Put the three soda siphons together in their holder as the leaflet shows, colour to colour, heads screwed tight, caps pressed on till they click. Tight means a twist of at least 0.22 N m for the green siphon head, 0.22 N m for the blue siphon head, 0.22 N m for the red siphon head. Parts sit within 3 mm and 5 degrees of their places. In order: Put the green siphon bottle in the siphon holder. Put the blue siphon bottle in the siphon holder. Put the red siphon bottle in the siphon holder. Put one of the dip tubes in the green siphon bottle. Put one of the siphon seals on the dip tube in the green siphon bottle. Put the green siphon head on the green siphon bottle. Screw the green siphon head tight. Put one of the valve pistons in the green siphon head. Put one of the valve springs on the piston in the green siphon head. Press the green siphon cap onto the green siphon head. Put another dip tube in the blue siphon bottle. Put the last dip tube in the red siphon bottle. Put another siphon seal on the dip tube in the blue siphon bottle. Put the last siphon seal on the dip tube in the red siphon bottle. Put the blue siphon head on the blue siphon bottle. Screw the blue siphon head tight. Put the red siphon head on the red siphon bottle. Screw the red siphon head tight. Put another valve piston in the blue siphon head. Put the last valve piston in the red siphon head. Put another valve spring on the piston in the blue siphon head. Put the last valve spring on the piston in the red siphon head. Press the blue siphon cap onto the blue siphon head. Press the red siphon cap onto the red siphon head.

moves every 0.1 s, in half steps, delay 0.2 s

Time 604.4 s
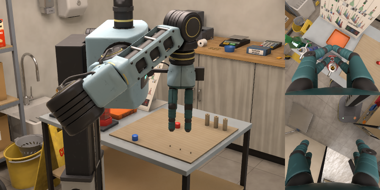C519 R522594479500600500511500599111t519434631i519566631m481566631r481434631e465574443 L446634740505582557600500490000t518506630i519493631m481488631r481511632e443616637

hold
hold
hold
L501500496
L501500491
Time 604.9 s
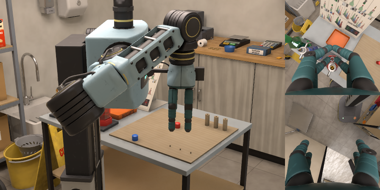C519 R522594479500600500511500599111t519434631i519566631m481566631r481434631e465574443 L446633739505582557600500490000t518506630i519493631m481488631r481511632e443616637

L500502481
L499504473
L499506466
L498508465
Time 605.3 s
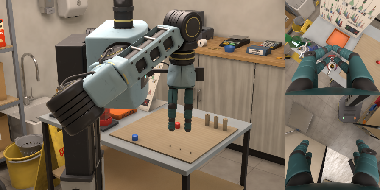C519 R522594479500600500511500599111t519434631i519566631m481566631r481434631e465574443 L446634737505582558600500490000t518506630i519493631m481488631r481511632e443617634

L498510471499500498500
L497510480
hold
L501506497
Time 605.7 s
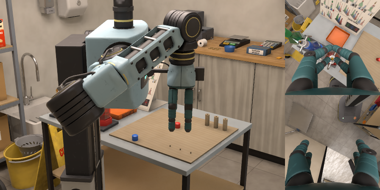C519 R522594479500600500511500599111t519434631i519566631m481566631r481434631e465574443 L445635732506582558600500491000t518506630i519493631m481488631r481511632e443618629

hold
hold
hold
hold
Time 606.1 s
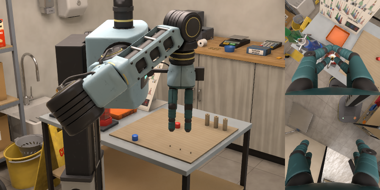C519 R522594479500600500511500599111t519434631i519566631m481566631r481434631e465574443 L445636731506582557600499490000t518506630i519493631m481488631r481511632e444618629

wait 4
L501502502
L501504502
L503506501
L503508501
L503508501
L500510500
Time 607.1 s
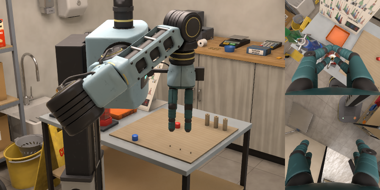C519 R522594479500600500511500599111t519434631i519566631m481566631r481434631e465574443 L445637731506582557600499490000t518506630i519493631m481488631r481511632e444619629

L500510500
L500510500
hold
L502506499
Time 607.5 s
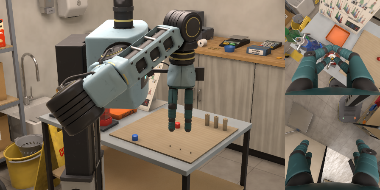C519 R522594479500600500511500599111t519434631i519566631m481566631r481434631e465574443 L445638731506582557600499490000t518506630i519493631m481488631r481511632e444619628

hold
L503504501
L501504502
L501506502
